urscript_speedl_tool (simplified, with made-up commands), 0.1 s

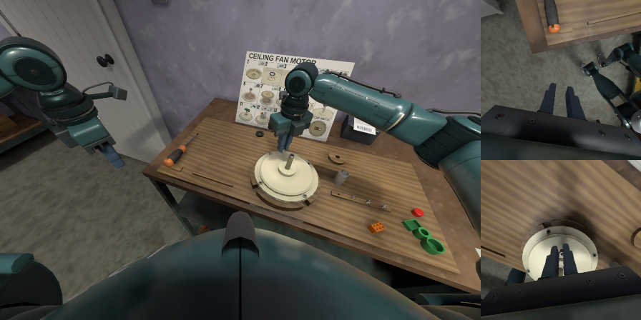R 139 358 380, 0 100 -1, 93 1 36, 10. L -303 290 262, 0 100 1, 71 0 -71, 20. Base. Head 0 48. Camera 464, 0 74 67, 100 0 0

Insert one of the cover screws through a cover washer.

right: speedl(in_tool([0.113, -0.067, 0.045, -0.02, -0.04, -0.20]), a=5)
right: rq_move(255)
left: speedl(in_tool([0.000, 0.000, 0.000, 0.00, 0.00, 0.00]), a=5)
left: rq_move(208)
set_base([0.000, 0.000, 0.00])
set_head([0.00, 0.00])
